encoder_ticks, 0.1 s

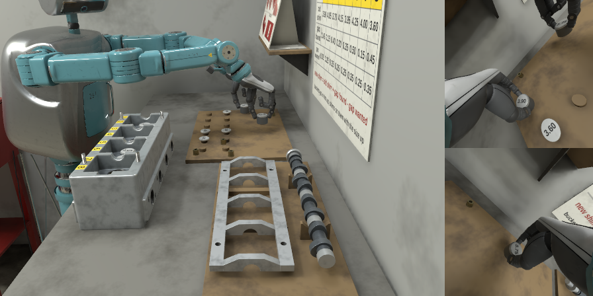R joints 105 11 -89 37 77 -57 22, 768 -149 70, 1 0 -100, 99 13 1, 16, tips 15 25 124, 15 70 125, 7 43 66. L joints 104 12 -92 65 60 -66 58, 698 49 46, 2 0 -100, -100 4 -2, 17, tips 15 -24 124, 16 -69 125, 7 -44 66. Torso joints 204. Base. Camera 819 -1305 430, -14 92 -38, 99 14 -4
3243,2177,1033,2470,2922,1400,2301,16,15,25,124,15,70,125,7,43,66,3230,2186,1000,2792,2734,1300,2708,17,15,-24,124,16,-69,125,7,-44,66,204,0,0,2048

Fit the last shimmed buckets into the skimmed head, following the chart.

3306,2178,1025,2466,2964,1351,2284,1,16,37,122,16,58,123,7,43,64,3240,2185,1006,2792,2741,1290,2702,3,16,-37,121,17,-57,123,7,-44,64,203,0,0,2048
